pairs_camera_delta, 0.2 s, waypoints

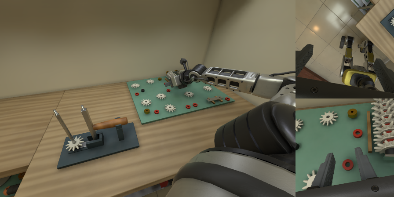R 131 -88 695, -41 10 91, 86 -30 42, 37. L -396 -9 -40, 0 80 60, 70 -43 58, 110. Base. Head -46 37. Camera 1270, 0 -80 -60

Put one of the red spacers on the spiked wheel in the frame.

R: position x=-1 y=+14 z=+9 rotation rx=+0.1 ry=+0.2 rz=-0.1 | L: position x=+0 y=+0 z=+0 | base forward=-1 left=+0 turn_left=+0.0
